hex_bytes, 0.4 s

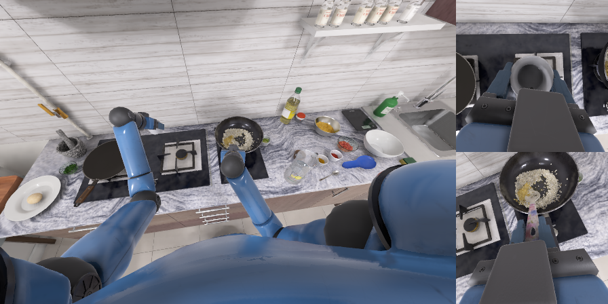R 24 582 400, 5 67 74, 100 -1 -6, 25. L -370 563 536, 4 81 58, 100 0 -7, 69. Base. Head -10 56. Camera 837, 0 83 56, 100 0 0

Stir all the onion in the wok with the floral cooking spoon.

93188EA397D68C5838E2B8008008008008008005F5800800800800800
